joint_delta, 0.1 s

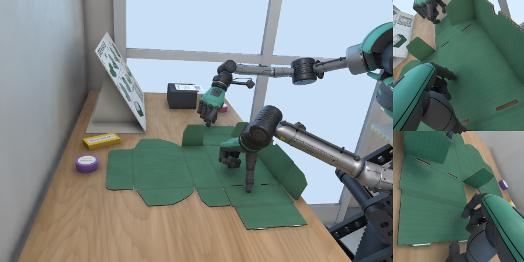R joints 63 36 -52 68 91 -63 -60, 620 -161 10, 15 6 -99, 29 95 11, 30, tips 16 16 107, 16 78 107, 6 44 74, -10 40 66, -21 39 60. L joints 49 36 -35 84 77 -78 -48, 553 164 13, 2 -1 -100, -31 95 -1, 73, tips 15 14 122, 15 -103 124, 6 -44 74, -10 -40 66, -21 -39 60. Torso joints 243. Base. Camera 687 891 454, -2 -91 -41, -100 -2 8

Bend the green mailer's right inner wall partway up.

R508489494478491496493501t500500500i500500500m500500500r500500500l500500500 L491494494478499509478485t498493502i502512503m500500500r500500500l500500500 T499 B500500500
